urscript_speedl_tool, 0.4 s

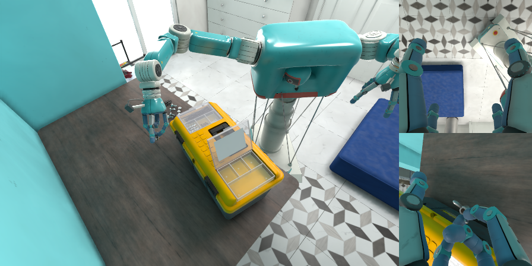R -192 538 453, 1 82 -57, -3 57 82, 42, tips 0 -73 123, 5 0 119, 0 -17 79, -7 0 120. L 584 517 542, 0 100 0, -100 0 3, 126, tips 0 73 123, 73 0 123, 0 -73 123, -73 0 123. Camera 799, -6 77 64, 100 8 0

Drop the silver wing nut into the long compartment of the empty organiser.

speedl(in_tool([-0.183, -0.136, -0.071, -0.05, 0.19, 0.32]), a=5) # right
rq_move(170) # right
set_thumb([0.000, 0.000, 0.000]) # right
set_index([0.000, 0.000, 0.000]) # right
set_middle([0.000, 0.000, 0.000]) # right
set_ring([0.000, 0.000, 0.000]) # right
speedl(in_tool([0.000, 0.000, 0.000, 0.00, 0.00, 0.00]), a=5) # left
rq_move(0) # left
set_thumb([0.000, 0.000, 0.000]) # left
set_index([0.000, 0.000, 0.000]) # left
set_middle([0.000, 0.000, 0.000]) # left
set_ring([0.000, 0.000, 0.000]) # left
